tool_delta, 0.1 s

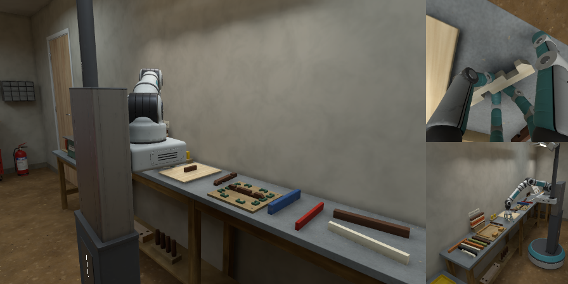R -334 456 1561, 0 100 0, -27 0 96, 21, tips 0 -19 146, 89 -29 145, 11 14 146, -12 14 146, -89 -29 145. Base. Camera 484, 0 19 98, 100 -1 0

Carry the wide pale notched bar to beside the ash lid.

R499500504500500500485t500529480i500500500m506479491r495480491l500500500 B500500500
